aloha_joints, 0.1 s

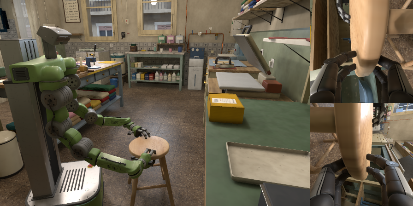R joints 21 -6 37 46 104 -87 -75, 584 -138 461, 56 79 -24, 14 20 97, 25, tips 18 -23 147, 18 18 145, -18 18 146, -18 -23 147. L joints 14 -9 43 41 103 -80 -78, 589 88 460, 54 -80 -24, -14 20 -97, 25, tips 18 23 147, 18 -18 145, -18 -18 146, -18 23 147. Torso joints 337. Base. Camera 369 -1234 1218, 20 92 -33, 98 -21 0
[0.243, -0.157, 0.749, 0.718, 1.805, -1.390, -1.360, 0.20, 0.018, 0.023, 0.147, 0.018, -0.018, 0.145, -0.018, -0.018, 0.146, -0.018, 0.023, 0.147, 0.366, -0.110, 0.642, 0.807, 1.823, -1.513, -1.304, 0.20, 0.018, -0.023, 0.147, 0.018, 0.018, 0.145, -0.018, 0.018, 0.146, -0.018, -0.023, 0.147, 0.337, 0.000, 0.000, 0.000]

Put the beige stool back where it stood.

[0.248, -0.164, 0.757, 0.725, 1.804, -1.395, -1.353, 0.08, 0.018, -0.008, 0.132, 0.018, 0.017, 0.126, -0.018, 0.017, 0.126, -0.018, -0.018, 0.124, 0.368, -0.117, 0.650, 0.815, 1.821, -1.513, -1.297, 0.08, 0.018, 0.007, 0.132, 0.018, -0.016, 0.127, -0.018, -0.017, 0.126, -0.018, 0.018, 0.124, 0.338, -0.011, 0.001, -0.029]
